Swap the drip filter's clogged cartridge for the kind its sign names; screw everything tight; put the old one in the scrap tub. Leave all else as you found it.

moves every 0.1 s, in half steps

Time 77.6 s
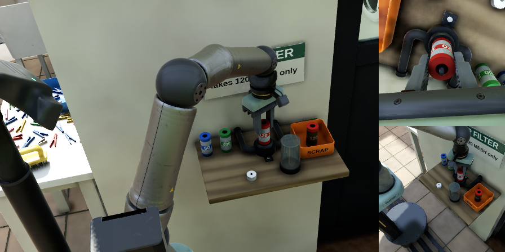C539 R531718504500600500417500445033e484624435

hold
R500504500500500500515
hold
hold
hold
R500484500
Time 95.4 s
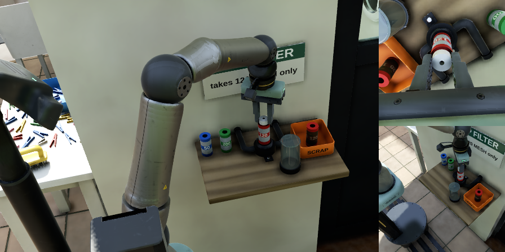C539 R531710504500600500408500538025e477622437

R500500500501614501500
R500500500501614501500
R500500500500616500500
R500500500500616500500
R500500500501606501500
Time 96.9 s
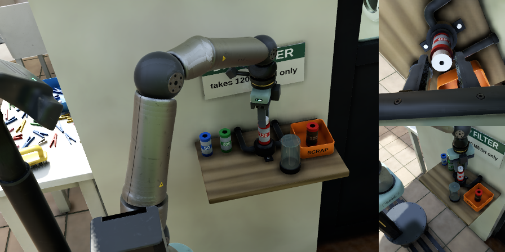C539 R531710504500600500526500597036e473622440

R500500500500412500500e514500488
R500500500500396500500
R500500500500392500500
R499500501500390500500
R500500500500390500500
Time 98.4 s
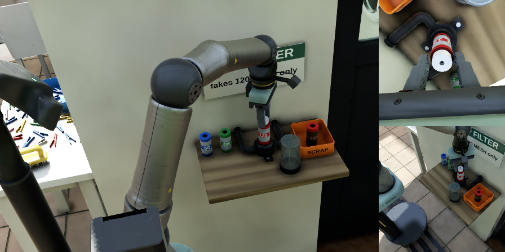C539 R531710504500600500470500404036e482623434

R500500500501390501500
R500500500501394501500
R500500500500416500500
R500500500501440499464
R500500500501468499500
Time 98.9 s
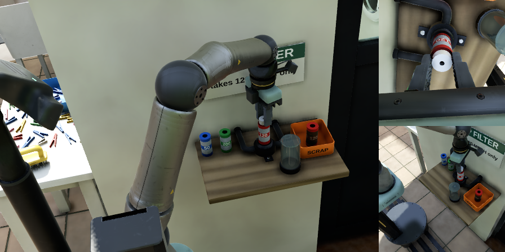C539 R531710504500600500544500410028e484623431

R499500499500490500500
hold
R499500499500508500500
R499500499500550500500
R499500499499594501500
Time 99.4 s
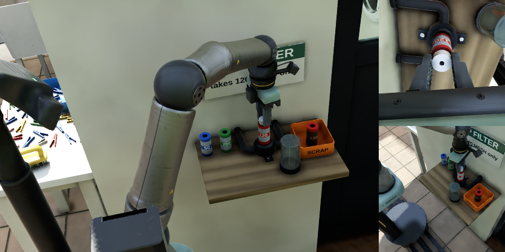C539 R531710504500600500525500403025e484623432

R499500499499612501500
R500500500499616501500
R500500500500616500500
R500500500500616500500
R500500500499616501500
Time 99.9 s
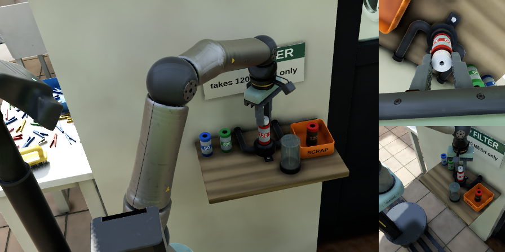C539 R531710504500600500424500435025e480622435

R500500500499614501500e496500504
R500500500500614500500
R500500500499616501500
R500500500499616501500
R500500500500616500500
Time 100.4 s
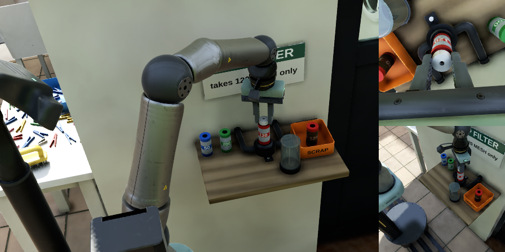C539 R531710504500600500408500538025e478622437

R500500500500616500500
R500500500500614500500
R500500500500614500500
R500500500501616501500
R500500500501616501500
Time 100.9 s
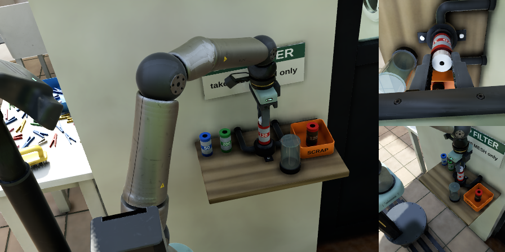C539 R531710504500600500493500600025e475622439

R500500500500606500500
R500500500500566500500
hold
R500500500500504500500
hold
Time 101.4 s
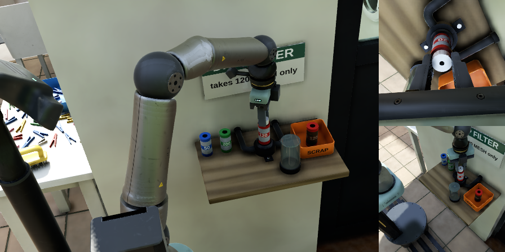C539 R531710504500600500533500594025e473622440

hold
R500500500500500500511
hold
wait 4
R500500500500492500500
R500500500500452500500e511500491
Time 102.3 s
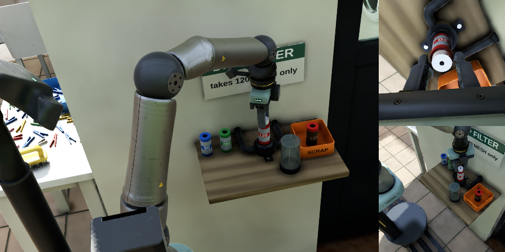C539 R531710504500600500531500595036e473622440

R500500500500412500500
R501500499501396501500
R500500500500392500500
R500500500500390500500
R499500501500390500500
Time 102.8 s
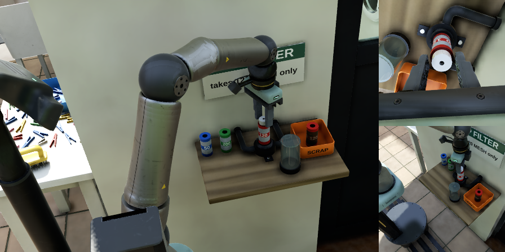C539 R531710504500600500440500580036e476622438

R500500500500392500500
R500500500500392500500
R500500500500390500500
R500500500500390500500
R501500499500392500500
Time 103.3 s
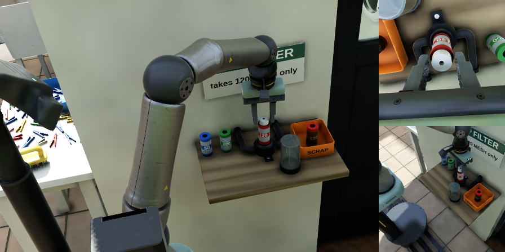C539 R531710504500600500401500488036e478622436

R500500500500392500500
R500500500500390500500e515500487
R500500500501390499500
R501500499501392501500
R499500501500392500500
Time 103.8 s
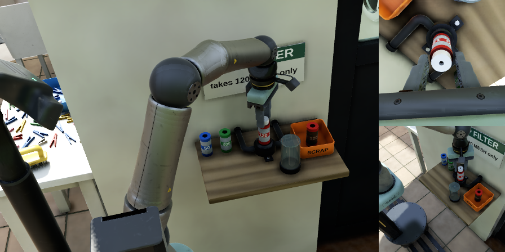C539 R531710504500600500461500408036e482622433

R501500501500392500500
R500500500500394500500
R500500500500414500500
R499500499500440500463
R500500500500468500500
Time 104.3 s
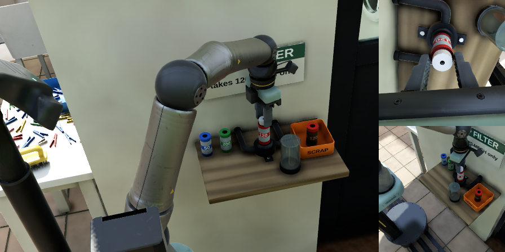C539 R531710504500600500544500410026e484623432

hold
hold
R500500500501508501500
R500502500501546501500
R500502500500586500500
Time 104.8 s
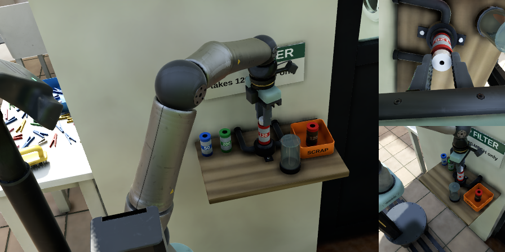C539 R531710504500600500542500409025e484623432

R500502500500604500500
R500502500500608500500
R500502500500608500500
R500502500500608500500
R500502500500608500500e494500503
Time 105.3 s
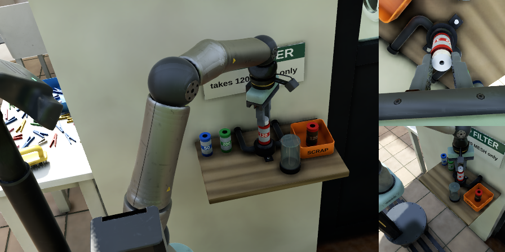C539 R531710504500600500438500422025e480622435

R500502500500608500500
R500500500500608500500
R500500500500608500500
R500500500500608500500
R500500500500608500500
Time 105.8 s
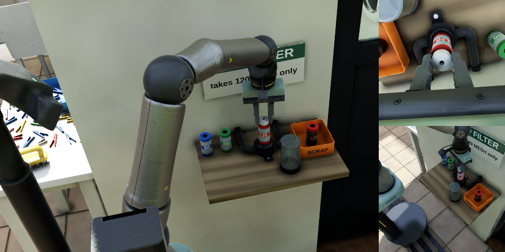C539 R531710504500600500401500514025e478622436

R500500500500608500500
R500502500500608500500
R500502500499608501500
R500500500499604501500
R500500500500584500500
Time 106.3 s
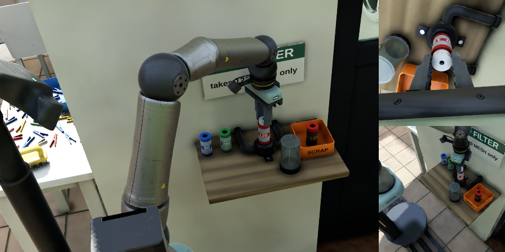C539 R531710504500600500460500592025e475622439

R500500500500562500500
R500500500500534500500
hold
hold
R500500500500504500513
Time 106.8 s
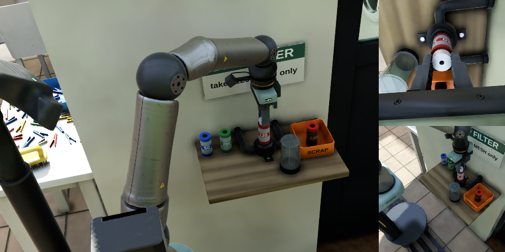C539 R531710504500600500487500599024e475622440

hold
hold
hold
R500496500500498500500
R503474494500488500500
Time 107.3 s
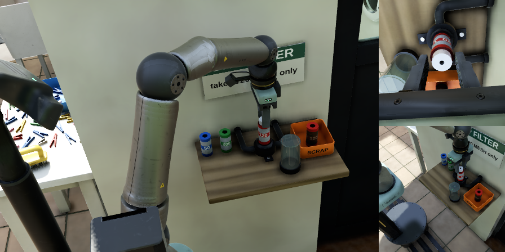C539 R531710504500600500488500599037e475622440

R507454490500476500539
R516464480500450500500
R523486469500424500500
R530496462500408500500
R531500458500398500500e515496475
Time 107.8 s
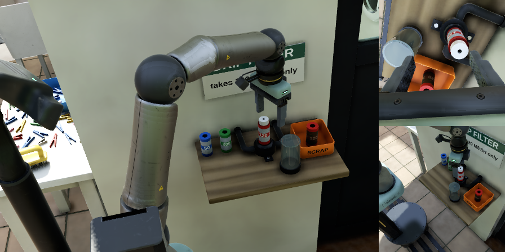C539 R535703498500600500445500583076e475621435

R531502458500394500500
R532500456500396500500
R531500460500396500500
R531502460500402500500
R521510471500428500500
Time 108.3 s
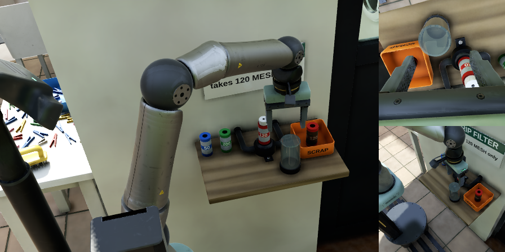C539 R545703485500600500400500490076e478620429

R513518482500454500500
R505514491500478500500
R503504497500494500500
hold
hold
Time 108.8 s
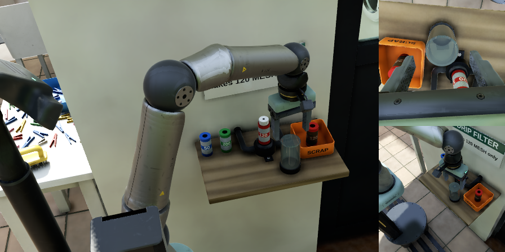C539 R547706483500600500405500469076e479620429

R499526501
R500552503
R501562501
R500556500
R499544499
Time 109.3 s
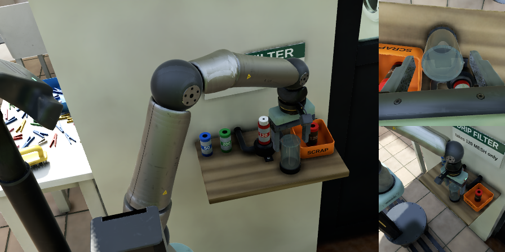C539 R547716483499600500405499469076e483622431

R500530500
R500514500
R500504500
hold
hold
hold
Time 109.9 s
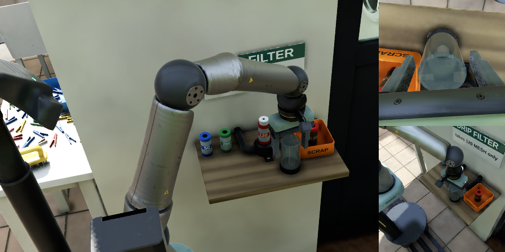C539 R547722483500600500405500469076e484623432

R500500497500500500460
R500500497500500500460
R499500499500500500460
R500500500500500500490
R500494500500500500490
R500470500500500500490
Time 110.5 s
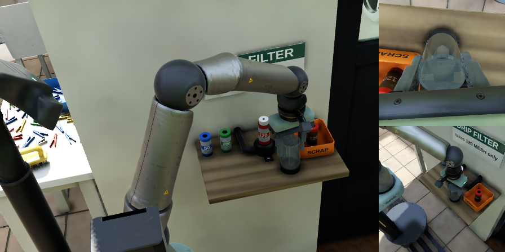C539 R547722483500600500405500469053e484623432

R500442500
R500418500
R500406500
R500404500
R499412501500496500500
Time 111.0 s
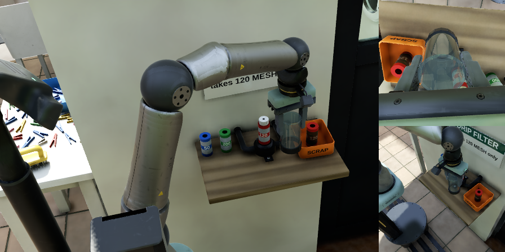C539 R547700483500600500405500469053e478620428

R495428509500478500500
R487446518500458500500
R481470526500438500500
R476490532500420500500
R473500538500410500500
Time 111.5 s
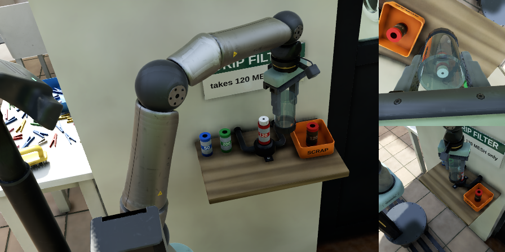C539 R543687488500600500429500429053e476619428

R471500541500404500500e507502501
R471500541500404500500
R470502538501404501500
R470502538501404501500
R473500535501412499500
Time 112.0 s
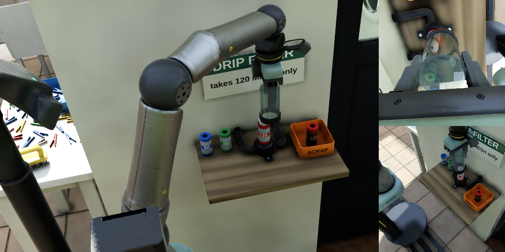C539 R534687499499600500514500401053e478620430

R480504528501434499500
R487508518500458500500
R495508509500480500500
R499504504500494500500
R500500500
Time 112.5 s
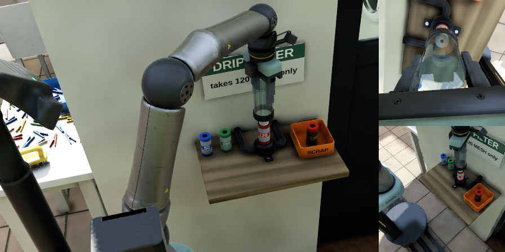C539 R531689504500600500548500412053e478621431

hold
R500502500
R500522500
R500542500
R500550500
R500552500
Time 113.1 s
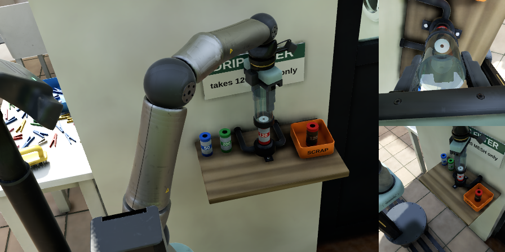C539 R531697504500600500548500412053e479621432

R500552500
R499552499
R499550499
R500548500
R501538501500498500500
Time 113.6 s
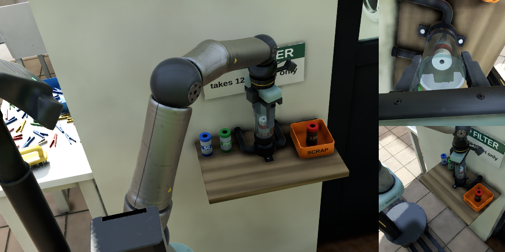C539 R531711504500600500548500412053e482623434

R500526500500506500500
R500512500500550500500
R500502500500594500500
R500502500500612500500
R500502500500614500500
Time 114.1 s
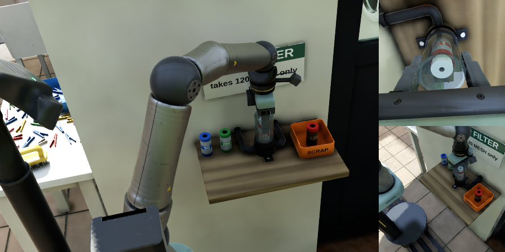C539 R531714504500600500491500400053e481623436

R500502500500614500500
R500502500500616500500
R500502500500614500500
R500502500500614500500
R500502500500616500500e494500503
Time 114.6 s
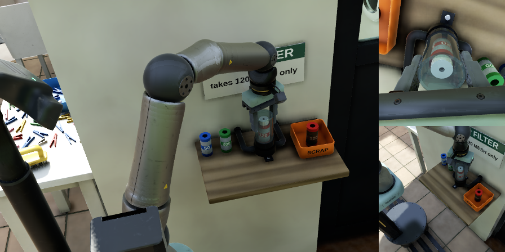C539 R531714504500600500407500462053e478622438

R500502500500616500500
R500500500500616500500
R500500500500616500500
R500500500500614500500
R500500500500614500500
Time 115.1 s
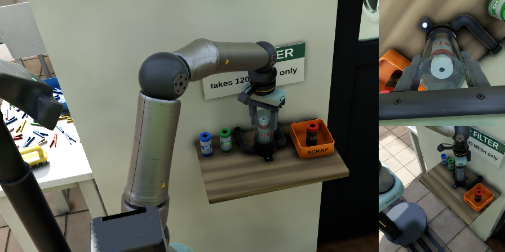C539 R531714504500600500418500558053e475623440

R500500500500616500500
R500500500500616500500
R500500500500614500500
R500500500500606500500
R500500500501566501500
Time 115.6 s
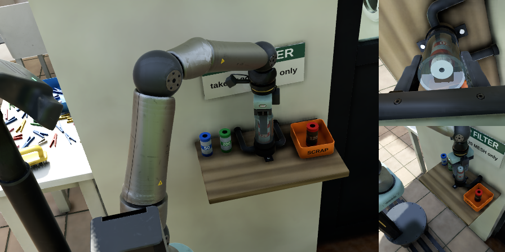C539 R531715504500600500523500597053e472623443

R500500500501522501500
hold
hold
R500500500501500501513
hold
